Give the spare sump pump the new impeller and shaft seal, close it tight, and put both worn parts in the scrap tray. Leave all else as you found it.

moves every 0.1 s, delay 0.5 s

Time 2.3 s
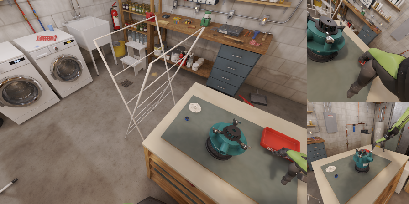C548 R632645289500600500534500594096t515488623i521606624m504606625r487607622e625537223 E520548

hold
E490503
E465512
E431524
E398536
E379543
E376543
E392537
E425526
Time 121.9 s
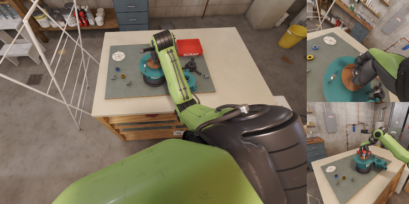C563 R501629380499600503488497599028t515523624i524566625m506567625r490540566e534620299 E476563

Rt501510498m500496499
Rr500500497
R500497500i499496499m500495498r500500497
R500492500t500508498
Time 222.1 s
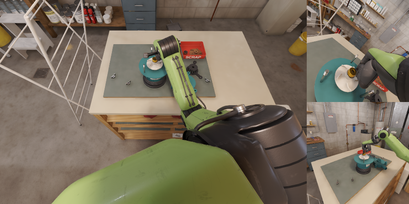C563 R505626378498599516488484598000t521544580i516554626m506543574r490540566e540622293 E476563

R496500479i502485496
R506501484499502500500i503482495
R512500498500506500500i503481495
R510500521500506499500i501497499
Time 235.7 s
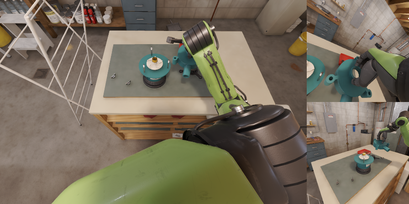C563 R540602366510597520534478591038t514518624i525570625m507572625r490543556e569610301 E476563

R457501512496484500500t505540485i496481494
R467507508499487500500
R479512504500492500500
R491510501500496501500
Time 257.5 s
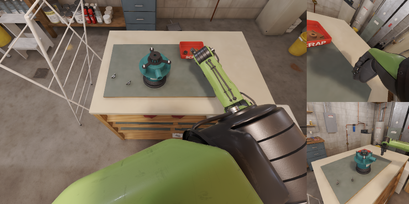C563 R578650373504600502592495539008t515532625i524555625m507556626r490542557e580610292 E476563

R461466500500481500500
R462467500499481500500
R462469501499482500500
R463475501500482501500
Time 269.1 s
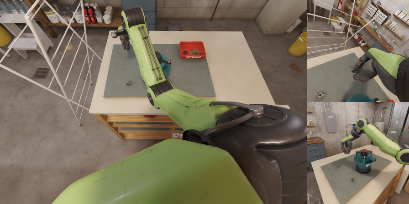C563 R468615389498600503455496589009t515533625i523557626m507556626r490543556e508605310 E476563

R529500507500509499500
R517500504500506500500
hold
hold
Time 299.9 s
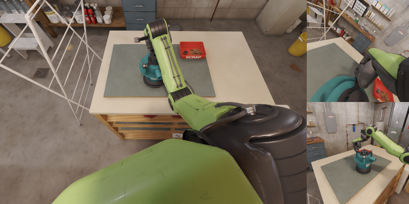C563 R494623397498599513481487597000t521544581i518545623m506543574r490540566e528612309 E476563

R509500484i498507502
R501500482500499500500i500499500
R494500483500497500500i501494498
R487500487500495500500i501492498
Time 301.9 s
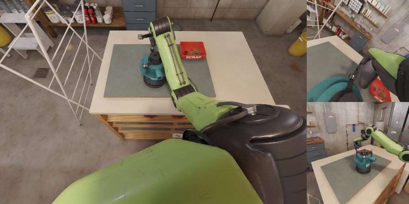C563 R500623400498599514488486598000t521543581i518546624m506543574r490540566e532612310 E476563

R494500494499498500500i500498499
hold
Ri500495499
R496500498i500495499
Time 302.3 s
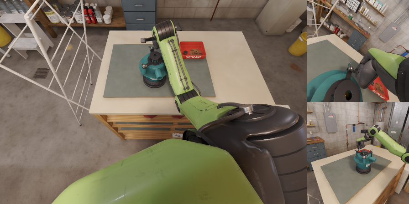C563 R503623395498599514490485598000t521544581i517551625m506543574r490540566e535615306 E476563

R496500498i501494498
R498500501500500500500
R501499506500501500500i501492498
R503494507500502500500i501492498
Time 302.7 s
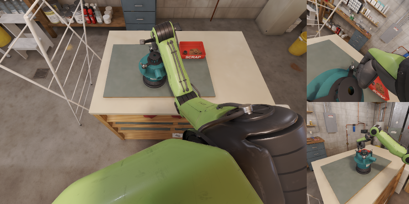C563 R501623393498599514488486598000t521544581i516555626m506543574r490540566e533615305 E476563

R503488506500502500500i501494498
R505483501501502500500
R508480496501502500500i500501500
R514483487502504500500i500502501
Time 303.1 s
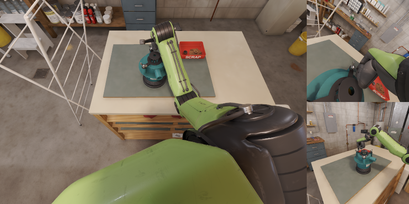C563 R501623393498599514488486598000t521544581i516552626m506543574r490540566e533615305 E476563

R521489476503506500500
R527496468504507500500
R530499466504507500500i499502501
R527501469503506500500
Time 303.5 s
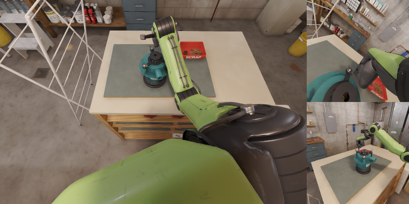C563 R503619395499599514491486599000t521544581i518545623m506543574r490540566e534613309 E476563

R522502475502505500500
R514502484502504500500
R506501493
hold
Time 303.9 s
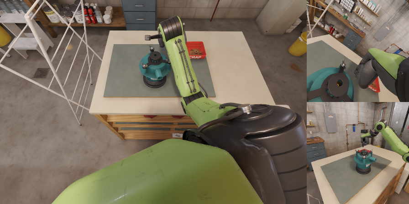C563 R512614387500598518498482598000t521544581i518546624m506543574r490540566e543616304 E476563

hold
hold
hold
R500506500
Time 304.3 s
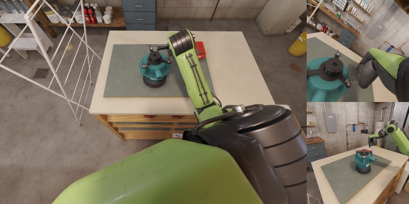C563 R521614376501597523506477597000t521544581i517548624m506543574r490540566e555619296 E476563

R501512500500499500500
R501515501
R501515500500499500500
R502512499
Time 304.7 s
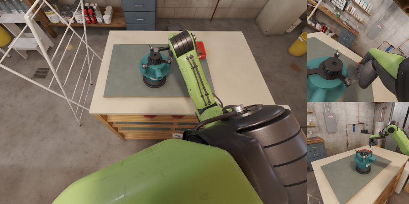C563 R521614376501597523506477597000t521544581i517548624m506543574r490540566e555619296 E476563

R504508498
R507504495500502500500
R509501491500503500500
R508500487
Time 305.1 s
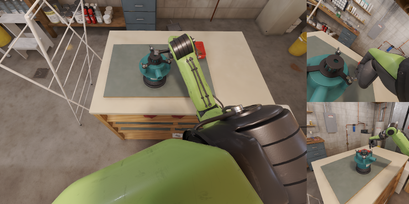C563 R521618376501597523506477597000t521544581i517548624m506543574r490540566e556620294 E476563

R504500484i500499500
R497500483499498500500i500498499
R491500485500496500500
R485500491500494500500i501496499
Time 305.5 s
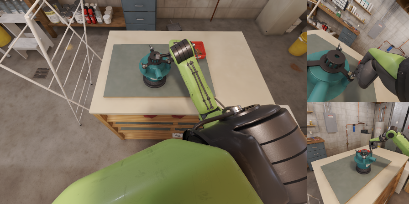C563 R523622375501597523506477597000t521544581i517548624m506543574r490540566e559621291 E476563

R481500498500493500500i500499500
R481499507500494500500
R483499513500496500500i500499500
R489500517
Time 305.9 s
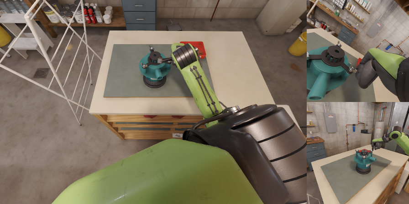C563 R525622369501597523507477597000t521544581i517551625m506543574r490540566e562621287 E476563

R497500518500500500500i500502501
R505500516500503500500
R511500513500504500500i499505502
R516500506500506500500
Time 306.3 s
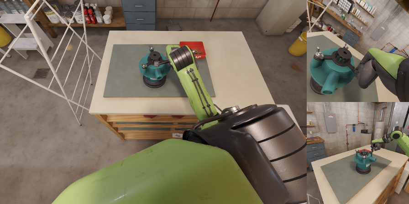C563 R518622368500597523499477597000t521544581i517546624m506543574r490540566e557623286 E476563

R518500500500506500500i499505502
R518501493500505500500i499505502
R515501487500504500500i499504501
R508500483
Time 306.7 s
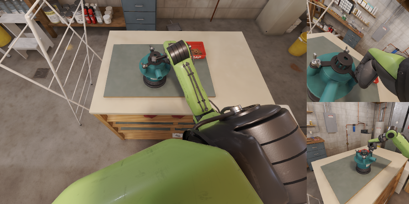C563 R517622375500598522499478597000t521544581i518544623m506543574r490540566e553622291 E476563

R501500482500499500500i500501500
R493500484500496500500i500497499
R487500488500495500500i501495499
R483500495500494500500i501493498
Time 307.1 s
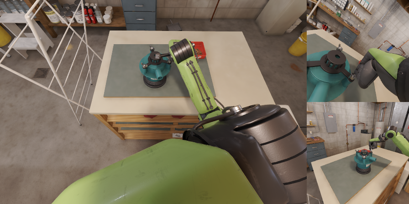C563 R523622375501597522506478597000t521544581i517549625m506543574r490540566e559621291 E476563

R481500502500493500500i501492498
R479499510500494500500
R482500516500496500500i500499500
R491500518500499500500i500501500
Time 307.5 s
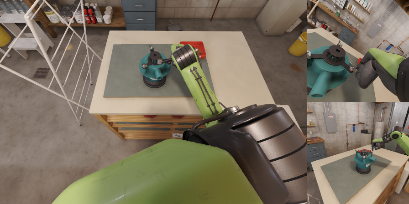C563 R524622369501597523506477597000t521544581i516555626m506543574r490540566e562622286 E476563

R502501518500502500500i499503501
R510500514500504500500i499502501
R514500509500505500500i499505502
R516500503500506500500
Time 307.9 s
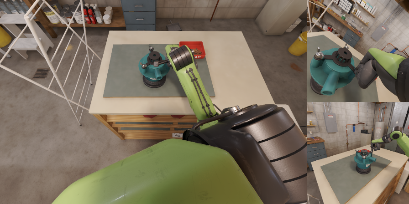C563 R518622369500597522498478597000t521544581i518545624m506543574r490540566e556623287 E476563

R518501497500506500500i499506502
R517501491500505500500i499506502
R513500486500503500500
R505500482500500500500
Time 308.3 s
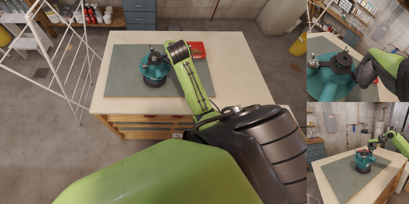C563 R517622375500598522499478598000t521543581i518544623m506543574r490540566e554622291 E476563

R497500482500498500500
R490500485500496500500
R485500490500494500500
R482500498500493500500i500497499
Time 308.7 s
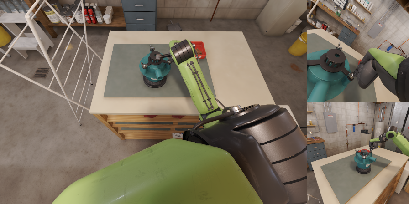C563 R524623375502597522507478597000t521544581i517550625m506543574r490540566e560621290 E476563

R480500506500494500500i501496499
R480500514500495500500i500497499
R485501518i500498499
R495500519500500500500
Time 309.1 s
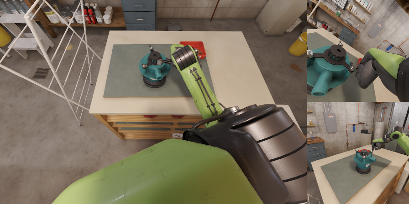C563 R524623368501597522505477597000t521544581i516554626m506543574r490540566e562622286 E476563

R505500517500503500500i500501500
R512500512500505500500
R516500506500506500500
R517500500501506500500i499504502
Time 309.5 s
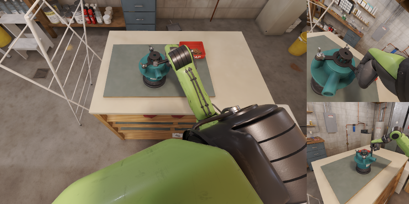C563 R517623370500597522497478597000t521544581i517546624m506543574r490540566e555624287 E476563

R518501494500505500500
R515501488500504500500i499503501
R510501484i500501500
R502500482500499500500
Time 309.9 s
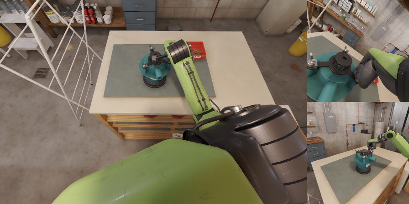C563 R518623376500598522500478598000t521544581i518542622m506543574r490540566e554622291 E476563

R495500482500497500500i500499500
R488500487500495500500
R483499493499494500500i500498499
R481499501499494500500i500496498
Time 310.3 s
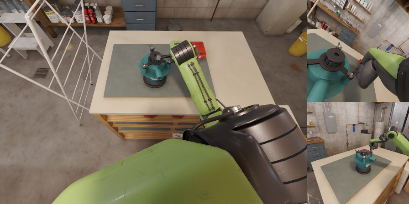C563 R524623374502597522507478597000t521544581i517548624m506543574r490540566e561621289 E476563

R480499509500494500500i501496498
R484500515i500500499
R490500518i500501500
R500500518500501500500i500501500
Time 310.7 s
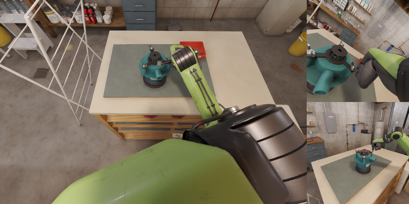C563 R523623368501597523504477597000t521544581i516553626m506543574r490540566e562622285 E476563

R508500515501503500500i499502501
R513500510501505500500i499503501
R517500504500506500500
R518500497500506500500i499504501
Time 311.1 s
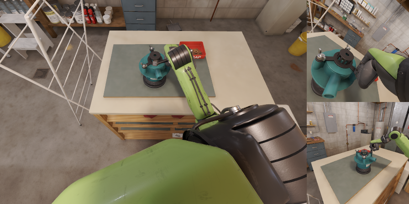C563 R517623370500598522497478597000t521543581i518544623m506543574r490540566e555624288 E476563

R517500491500505500500i499505501
R512500486500503500500i499505502
R507500483i499506502
R500500484500499500500i499505501
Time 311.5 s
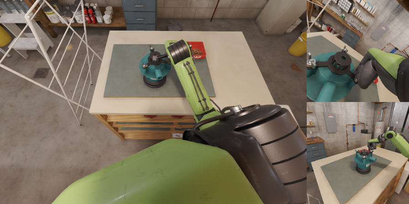C563 R519623376500597523501477597000t521543581i518543623m506543574r490540566e555622291 E476563

R495500487500498500500
R493501491499497500500
R493500494499497500500i500498499
hold
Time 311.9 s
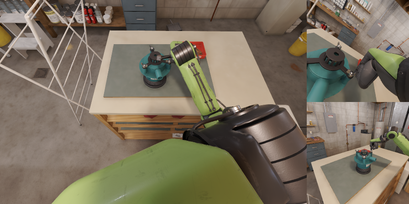C563 R525623373502597523507477597000t521544581i517547624m506543574r490540566e561621289 E476563

R496500498500499500500i500496499
Ri501495499
R496500498i501494498
R497500500i501492497
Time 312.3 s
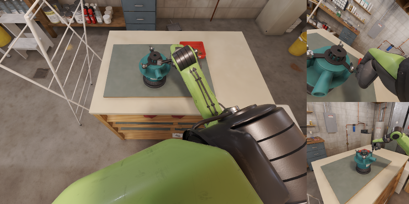C563 R524623369501597523505477597000t521544581i516553626m506543574r490540566e562622286 E476563

R500499504500501500500i502490497
R503497507500503500500i502488496
R505491507500504500500i501492497
R505484505501504500500i501494498
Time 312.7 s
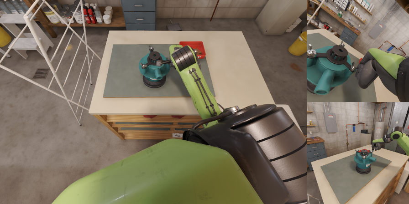C563 R523623368501597522504478597000t521544581i516554626m506543574r490540566e561622286 E476563

R507479507501504500500i501496499
R511476511501506499500i500502501
R518476520501509499500i499504501
R526477529502512499500
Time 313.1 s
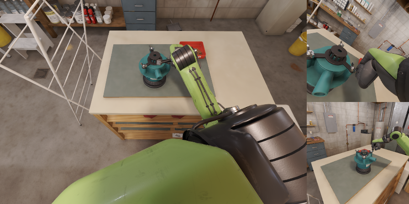C563 R524623370501598522506478597000t521544581i517548625m506543574r490540566e561622287 E476563

R531477533502512499500
R531478533503512499500
R528481529503510500500
R523485523502507500500
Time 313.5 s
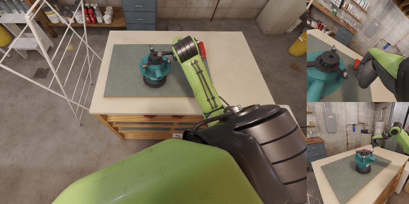C563 R527615373503597523512477596000t521544581i518543623m506543574r490540566e562618294 E476563

R513490512501504499500
R505496504
hold
hold
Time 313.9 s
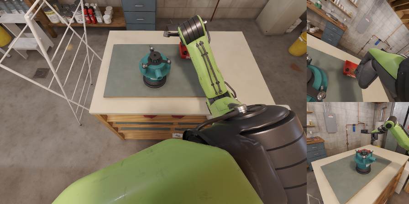C563 R539605386508597525528474592000t521544581i518545624m506543574r490540566e565610304 E476563

hold
Rt500502505i499510503m500500504r500500501
Rt498492529i498524505m499504521r500498513
Rt495468543i500546504m498527543r498510539
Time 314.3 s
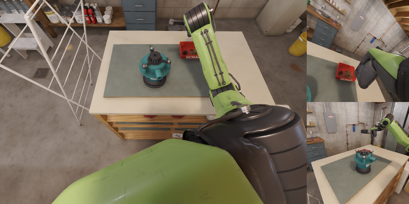C563 R545601392510596525534473590000t521543581i518545624m506543574r490540566e566606309 E476563

Rt495449534i500547499m499552544r497546553
Rt496454513i503533497m499551526r496564538
Rt499476500i503514497r499552514
Rt499490497i504510497m500516499r501521500
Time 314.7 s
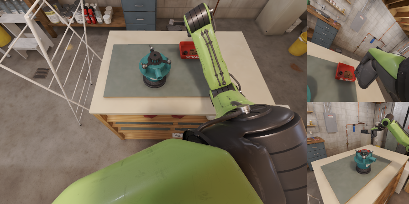C563 R545601392510596526534472590000t521544582i517547624m506543575r490540566e567606309 E476563

Rm500509500r501509498
Rm500506500
Rt500498500m500502500r500504499
hold
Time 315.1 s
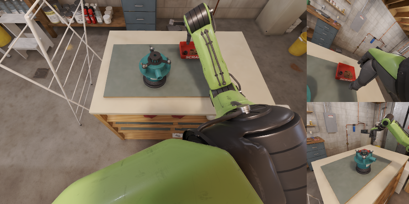C563 R545601392510596526534472590079t516498625i517595627m504589626r487580623e567606309 E476563

hold
hold
hold
hold
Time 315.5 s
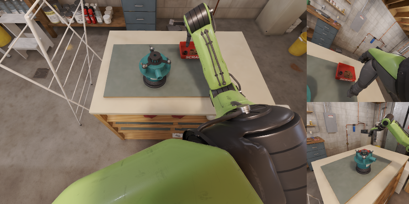C563 R545601392510596526534472590096t515489623i521605624m504606626r487605622e567606309 E476563

hold
hold
hold
hold
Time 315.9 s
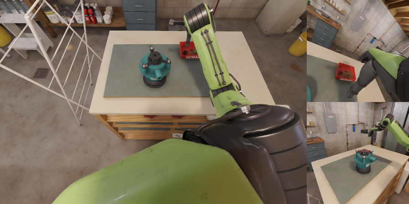C563 R545601392510596526534472590096t515487623i521605624m504606625r487606622e567606309 E476563

hold
hold
hold
hold
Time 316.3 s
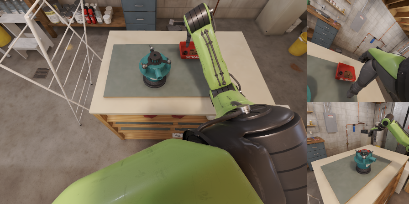C563 R545601392510596526534472590096t515487623i521605624m504606625r487606622e567606309 E476563

hold
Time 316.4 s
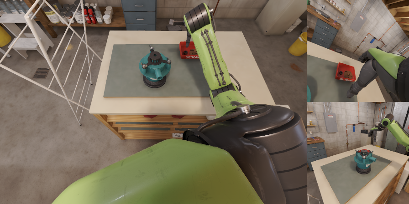C563 R545601392510596526534472590096t515487623i521605624m504606625r487606622e567606309 E476563

hold
hold
hold
hold
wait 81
done
